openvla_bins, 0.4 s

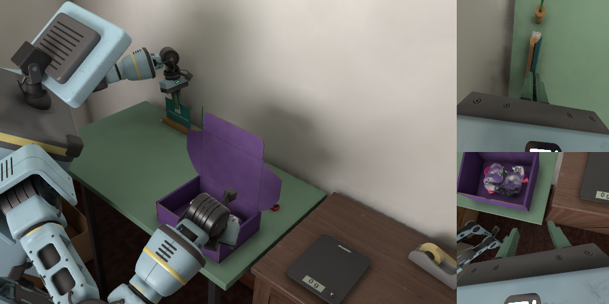R -23 227 1117, 10 46 88, 96 19 -20, 59. L -210 -194 1840, 11 88 46, -70 40 -59, 3. Base. Camera 1000, 5 -83 -56

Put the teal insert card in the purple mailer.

128 128 128 128 128 128 136 97 126 79 128 166 129 10 128 128 128
